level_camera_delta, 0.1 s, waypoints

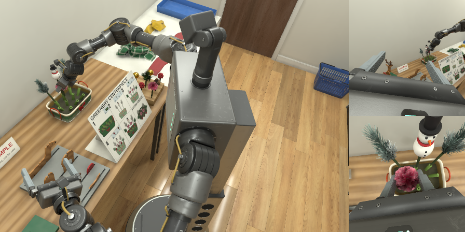R -458 1101 1177, -47 85 24, 30 -10 95, 54. L -276 782 477, -61 7 79, 76 30 57, 110. Base. Camera 1295, 10 72 68, 99 -14 0

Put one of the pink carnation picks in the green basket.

R500506502500501500494 L499500500 B500500499
